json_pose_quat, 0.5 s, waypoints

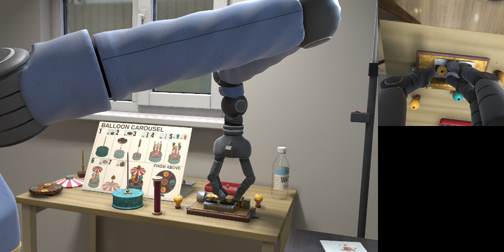R 766 -377 75, 0 1 -100, -15 99 1, 21, tips 0 -23 177, 15 21 179, -15 21 179. Camera -418 -803 446, 89 43 -14, 43 -90 2
{"arm": {"position": [0.766, -0.377, 0.075], "rotation": [0.001, -0.075, 0.997, 0.005], "gripper": 0.021, "thumb": [0.000, -0.023, 0.177], "index": [0.015, 0.021, 0.179], "middle": [-0.015, 0.021, 0.179]}}

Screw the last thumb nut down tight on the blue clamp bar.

{"arm": {"position": [0.768, -0.376, 0.075], "rotation": [0.003, -0.519, 0.854, 0.001], "thumb": [0.000, -0.023, 0.176], "index": [0.015, 0.020, 0.179], "middle": [-0.015, 0.020, 0.178]}}
